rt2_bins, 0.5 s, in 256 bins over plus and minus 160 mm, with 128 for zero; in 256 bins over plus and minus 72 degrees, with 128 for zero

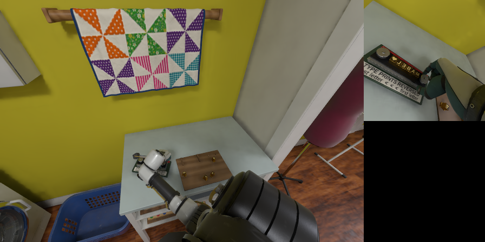R 453 -358 60, 1 0 -100, 52 -85 1, 20, tips 18 24 124, 17 76 126, 7 43 74, -10 40 66, -22 39 60. Base. Head -50 39. Camera 51 -67 770, 50 -59 -63, -76 -65 0

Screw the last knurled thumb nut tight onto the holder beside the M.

0 137 121 129 128 128 128 212 127 128 127 128 125 128 128 128 128 128 128 128 128 128 128 127 128 128 128 128
